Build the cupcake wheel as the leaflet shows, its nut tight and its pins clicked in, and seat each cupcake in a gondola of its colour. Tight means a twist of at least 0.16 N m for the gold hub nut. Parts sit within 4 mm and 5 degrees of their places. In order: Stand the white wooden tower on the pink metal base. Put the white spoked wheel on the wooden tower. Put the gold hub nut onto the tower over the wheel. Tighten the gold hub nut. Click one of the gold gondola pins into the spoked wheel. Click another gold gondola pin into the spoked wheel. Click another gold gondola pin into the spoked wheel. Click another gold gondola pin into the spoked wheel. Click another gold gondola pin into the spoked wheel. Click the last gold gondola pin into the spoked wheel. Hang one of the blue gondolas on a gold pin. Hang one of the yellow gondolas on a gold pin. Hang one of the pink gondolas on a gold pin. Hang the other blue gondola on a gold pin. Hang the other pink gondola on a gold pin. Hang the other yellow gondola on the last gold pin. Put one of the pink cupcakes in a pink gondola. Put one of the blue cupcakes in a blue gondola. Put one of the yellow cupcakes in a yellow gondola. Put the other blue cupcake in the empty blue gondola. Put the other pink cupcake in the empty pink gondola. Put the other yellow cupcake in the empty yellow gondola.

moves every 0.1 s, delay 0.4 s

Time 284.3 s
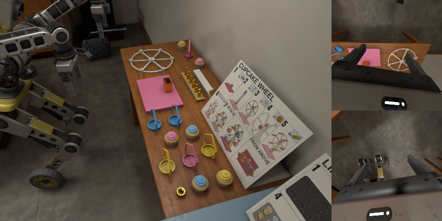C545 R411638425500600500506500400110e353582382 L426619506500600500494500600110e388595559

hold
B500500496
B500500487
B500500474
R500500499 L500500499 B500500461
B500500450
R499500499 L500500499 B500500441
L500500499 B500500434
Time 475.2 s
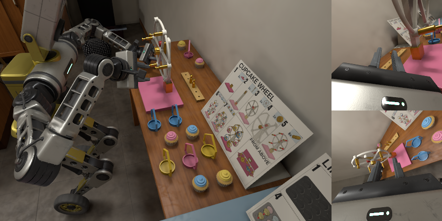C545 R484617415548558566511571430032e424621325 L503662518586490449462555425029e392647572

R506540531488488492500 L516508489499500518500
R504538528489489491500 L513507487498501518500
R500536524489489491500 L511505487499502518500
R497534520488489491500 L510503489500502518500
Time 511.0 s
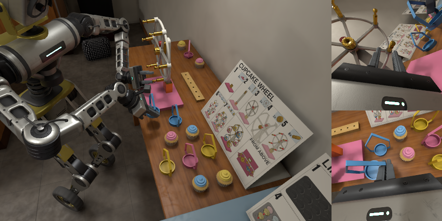C545 R490660419566573519531497405002e420615345 L485657465578464449514590458033e437633551

R488457523
R486457522502502501500
R484458520502503499500
R484460518501504499500
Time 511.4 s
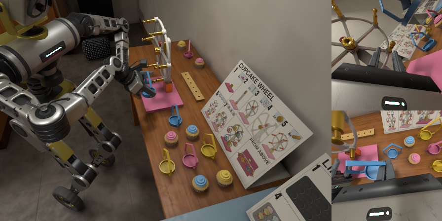C545 R487644429563574521534497406002e426604351 L485657465578464449514590457033e437633551

R490465517500504499500
R497471516500503499500e505485519
R505480513501502499500
R511489510501502499500
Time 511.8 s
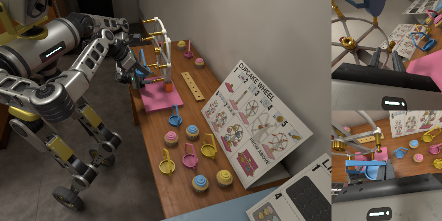C545 R479623439564574520530500405002e428593358 L485657465578464449514590457033e437633551

R511496506
R508499503
hold
R501500500
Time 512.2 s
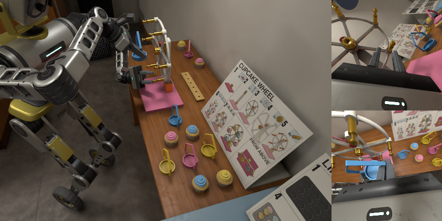C545 R480614445565573518526500404002e430588366 L485657465578464449514589457033e437633551

R501500500
hold
hold
hold
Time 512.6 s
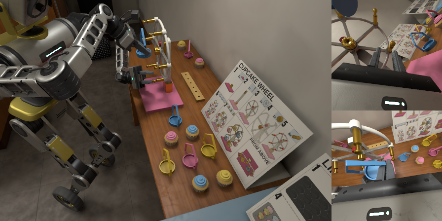C545 R483613446566573518526500403002e430588367 L485657465578464449513590457033e437633551

R505502502
R512503504499499499500
R517503505
R518502504
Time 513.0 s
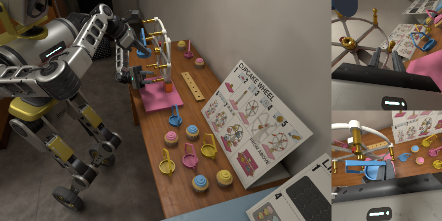C545 R483613446566573518526500403002e431588367 L485657465578464449513590458033e437633551

R515503504
R511505503
R505506501
R501507500
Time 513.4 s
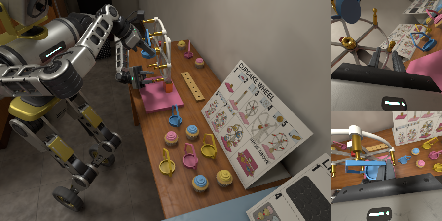C545 R490615448566573518527499404002e432588371 L485657466578464449513590458033e437633551

R500506500
R500505500
hold
hold
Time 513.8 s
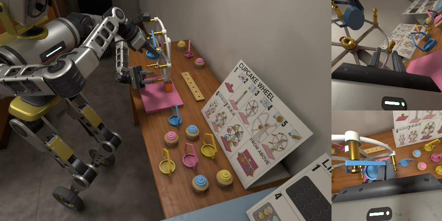C545 R492617449566573518527499404002e432590372 L485657466578464449513590458033e437633551

hold
R500500500500500500522 L497501501499502501500
R499500500 L495502502498505502500
R497497499 L492502506497509504500
R493493498 L489501511496511505500
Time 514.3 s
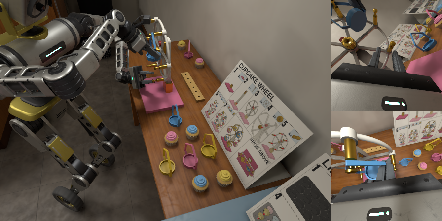C545 R492618449566573518527499404002e432591372 L485657465578464449513590458033e437633551

R489487497 L486498517495513506500
R487485496 L484495523494515507500
R488488494499501500500 L485493526495514506500
R491494491498502500500 L487492526495511505500
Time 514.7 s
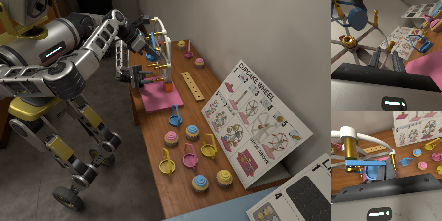C545 R491617448566573518527500404024e432590371 L482657468573466441503588452033e437627553

R499504484497504499500 L489492524496509504500
R505514477496506499503 L491492520497507503500
R508524469497506498500 L494495514498505502500
R508529462498506497500 L497497508
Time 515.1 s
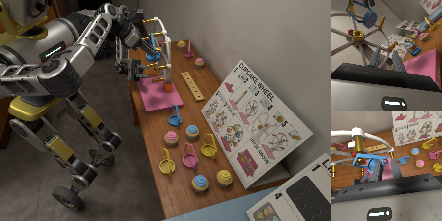C545 R486612446567573517526498403024e430586368 L476655478564467430486584448033e439612557

R505530458500504497500e489524465 L499498503499501500500
R501529457503502496500e483527459
R499529456505501496500
R498528456505501496500
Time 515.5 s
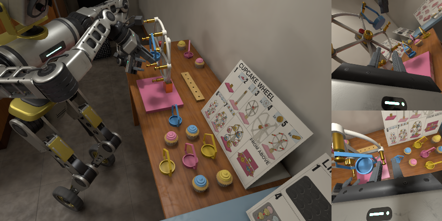C545 R488620435570571508518493402027e428590360 L472652486558467426477581446033e439604557

R497527456506500495500
R496527456506499495500
R496527455506499496500 L500500500
R497527455505499496500
